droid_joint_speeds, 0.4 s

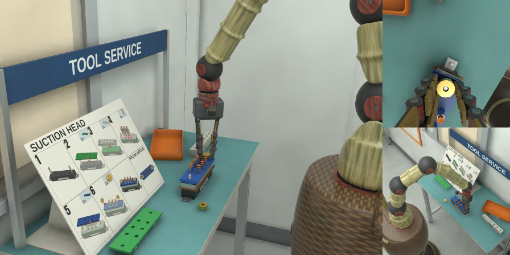R joints 15 14 37 96 0 33 40, 530 -136 86, 0 0 -100, -82 -57 0, 25. Torso joints 251. Base. Camera 45 985 605, 41 -85 -34, -90 -44 3

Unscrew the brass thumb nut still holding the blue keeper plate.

[0.01, 0.01, 0.00, -0.01, 0.02, 0.01, -2.24, 0.84, 0.000, 0.000, 0.000, 0.000]
